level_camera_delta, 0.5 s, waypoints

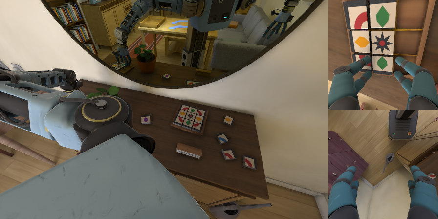R 427 357 -167, 0 100 0, -53 0 85, 112, tips 19 -66 131, 19 66 131, -19 66 131, -19 -66 131. L -471 553 477, -17 98 5, 99 17 0, 52, tips 19 34 130, 19 -35 131, -19 -34 131, -19 34 131. Base. Head 58 50. Camera 588, 0 77 64, 100 0 0

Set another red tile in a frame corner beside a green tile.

R500500500t500500500i500500500m500500500r500500500 L517301497495501480511t500506501i500495500m500494500r500506500 B500500500 E499500
